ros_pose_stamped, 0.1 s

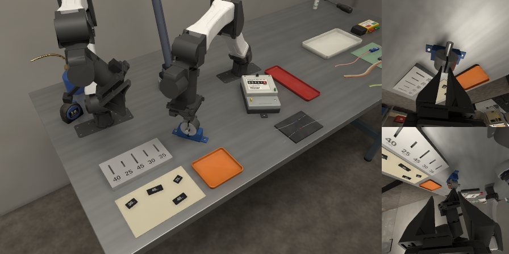R 226 -272 182, 24 57 -78, -94 35 -4, 56. L 276 -77 89, 9 -10 -99, 79 62 1, 16. Camera 870 -440 731, -61 37 -70, 52 85 1
right_pose: {position: {x: 0.2259, y: -0.2724, z: 0.1818}, orientation: {x: -0.544, y: 0.772, z: 0.173, w: 0.280}}
right_gripper: {position: 0.0559}
left_pose: {position: {x: 0.2755, y: -0.0767, z: 0.0892}, orientation: {x: 0.437, y: 0.897, z: -0.024, w: 0.062}}
left_gripper: {position: 0.0157}

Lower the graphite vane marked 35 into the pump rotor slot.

right_pose: {position: {x: 0.2258, y: -0.2724, z: 0.1818}, orientation: {x: -0.544, y: 0.772, z: 0.173, w: 0.279}}
right_gripper: {position: 0.0558}
left_pose: {position: {x: 0.2724, y: -0.0719, z: 0.0899}, orientation: {x: 0.437, y: 0.897, z: -0.027, w: 0.066}}
left_gripper: {position: 0.0000}
